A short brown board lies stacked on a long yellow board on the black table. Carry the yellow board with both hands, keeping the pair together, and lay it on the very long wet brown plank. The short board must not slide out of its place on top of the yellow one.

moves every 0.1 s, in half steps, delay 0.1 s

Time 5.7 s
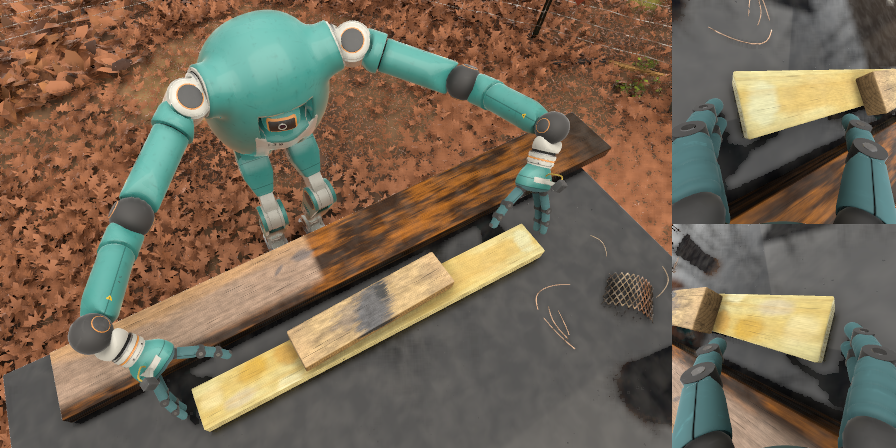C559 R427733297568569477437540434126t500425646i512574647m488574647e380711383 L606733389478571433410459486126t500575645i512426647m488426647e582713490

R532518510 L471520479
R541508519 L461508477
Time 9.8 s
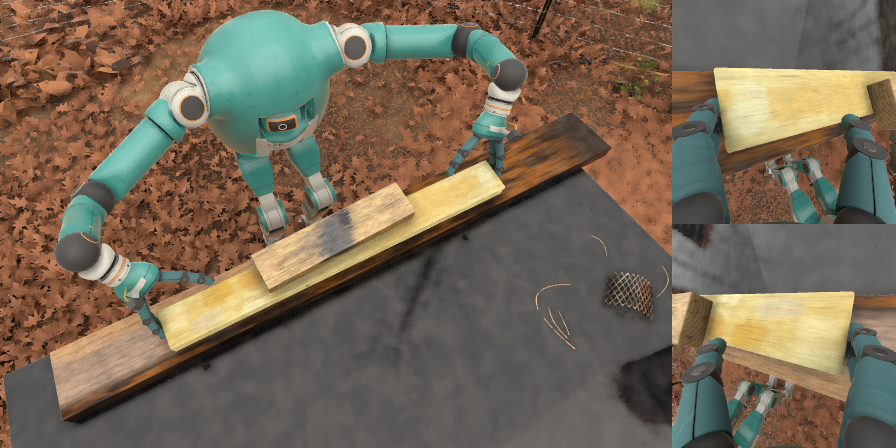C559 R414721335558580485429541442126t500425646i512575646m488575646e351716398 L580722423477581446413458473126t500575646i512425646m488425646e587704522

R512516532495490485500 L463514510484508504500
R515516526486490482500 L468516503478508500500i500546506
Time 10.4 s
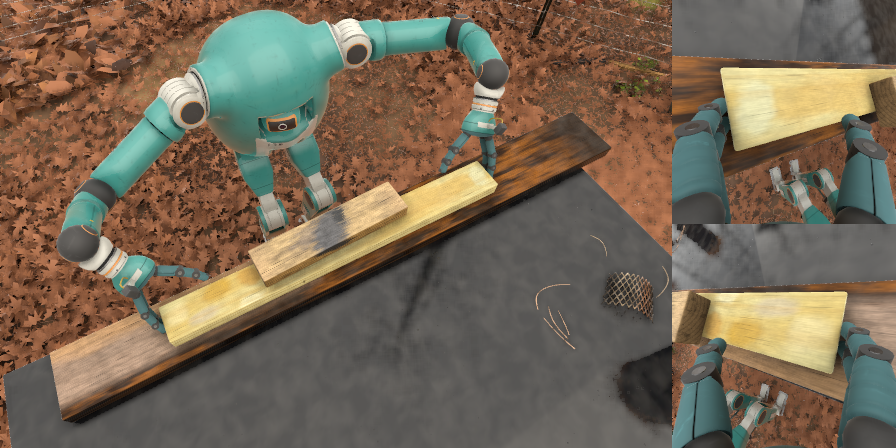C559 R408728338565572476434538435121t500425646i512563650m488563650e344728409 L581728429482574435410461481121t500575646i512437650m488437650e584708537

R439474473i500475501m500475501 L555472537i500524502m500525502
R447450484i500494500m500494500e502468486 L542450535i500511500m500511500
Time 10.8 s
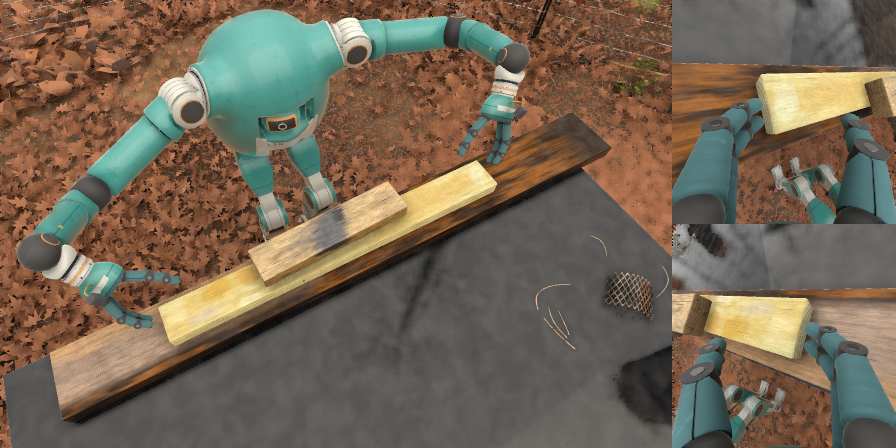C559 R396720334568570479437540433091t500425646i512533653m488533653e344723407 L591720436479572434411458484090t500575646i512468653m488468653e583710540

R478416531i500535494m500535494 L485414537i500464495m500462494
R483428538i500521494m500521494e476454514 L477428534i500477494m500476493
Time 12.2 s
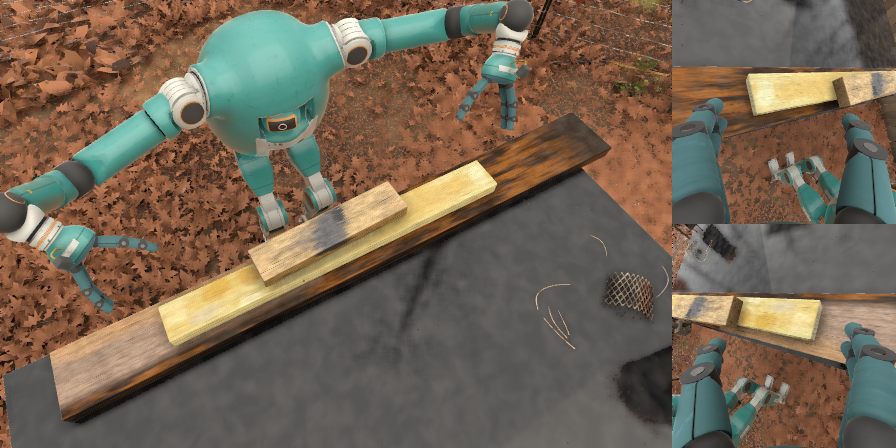C559 R392701343568570479437540433126t500425645i512574647m488573647e339711409 L587701446478572434411458484126t500575645i512426647m488426647e583704542

done
